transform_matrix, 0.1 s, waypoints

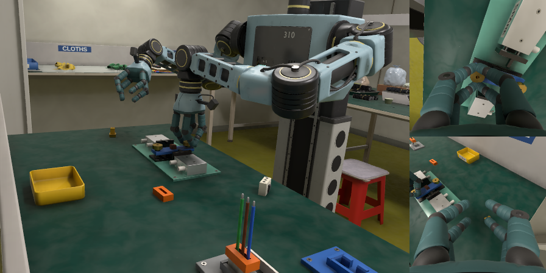R 405 -351 139, 65 47 -59, 59 -81 0, 25, tips 19 -21 131, 19 21 131, -19 21 131, -19 -21 131. L 364 -82 50, 0 0 -100, 98 17 0, 0, tips 19 2 130, 19 -7 132, -19 -4 131, -19 3 129. Base. Camera 934 649 319, -63 -73 -27, -77 64 6
right matrix: 0.474 0.591 0.653 0.405 0.352 -0.807 0.475 -0.351 0.807 0.005 -0.591 0.139; gripper: 0.025; thumb: 0.019 -0.021 0.131; index: 0.019 0.021 0.131; middle: -0.019 0.021 0.131; ring: -0.019 -0.021 0.131
left matrix: -0.173 0.985 -0.002 0.364 0.985 0.173 0.004 -0.082 0.004 -0.001 -1.000 0.050; gripper: 0.000; thumb: 0.019 0.002 0.130; index: 0.019 -0.007 0.132; middle: -0.019 -0.004 0.131; ring: -0.019 0.003 0.129
base: 0.000 0.000 0.000

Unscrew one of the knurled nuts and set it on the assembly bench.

right matrix: 0.474 0.591 0.653 0.405 0.353 -0.807 0.474 -0.352 0.807 0.006 -0.591 0.139
left matrix: -0.952 0.305 -0.006 0.364 0.304 0.953 0.003 -0.082 0.006 0.001 -1.000 0.050; thumb: 0.019 -0.012 0.122; index: 0.019 0.019 0.117; middle: -0.019 0.018 0.117; ring: -0.019 -0.018 0.117
